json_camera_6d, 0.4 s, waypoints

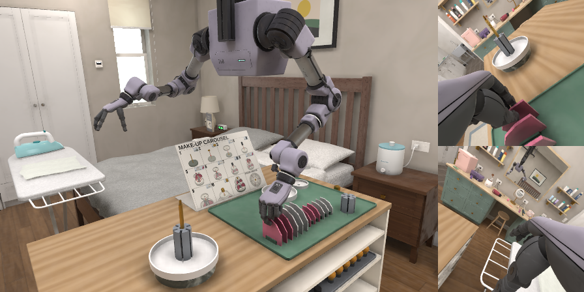R -474 -77 1324, -11 98 14, -83 -1 -56, 96, tips 15 -12 123, 26 105 124, 5 106 125, -16 106 122, -40 102 103. L 171 251 1023, 4 96 27, 80 -19 57, 1, tips 15 -38 125, 21 -55 126, 5 -54 126, -11 -40 66, -27 -38 59. Base. Camera 603, -4 -96 -26
{"right": {"position": [-0.474, -0.077, 1.324], "rotation": [0.548, 0.174, -0.818, -0.830, -0.010, -0.558], "gripper": 0.096, "thumb": [0.015, -0.012, 0.123], "index": [0.026, 0.105, 0.124], "middle": [0.005, 0.106, 0.125], "ring": [-0.016, 0.106, 0.122], "little": [-0.040, 0.102, 0.103]}, "left": {"position": [0.171, 0.251, 1.023], "rotation": [-0.604, -0.191, 0.774, 0.796, -0.190, 0.575], "gripper": 0.001, "thumb": [0.015, -0.038, 0.125], "index": [0.021, -0.055, 0.126], "middle": [0.005, -0.054, 0.126], "ring": [-0.011, -0.040, 0.066], "little": [-0.027, -0.038, 0.059]}, "base": [0.000, 0.000, 0.000]}

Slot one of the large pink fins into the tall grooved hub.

{"right": {"position": [-0.474, -0.077, 1.324], "rotation": [0.550, 0.174, -0.817, -0.829, -0.008, -0.560], "gripper": 0.096, "thumb": [0.015, -0.012, 0.123], "index": [0.026, 0.105, 0.124], "middle": [0.005, 0.106, 0.125], "ring": [-0.016, 0.106, 0.122], "little": [-0.040, 0.102, 0.103]}, "left": {"position": [0.169, 0.218, 1.013], "rotation": [-0.541, -0.197, 0.818, 0.841, -0.109, 0.530], "gripper": 0.000, "thumb": [0.017, -0.056, 0.119], "index": [0.021, -0.048, 0.123], "middle": [0.005, -0.046, 0.122], "ring": [-0.011, -0.040, 0.063], "little": [-0.027, -0.038, 0.056]}, "base": [0.000, 0.000, 0.000]}
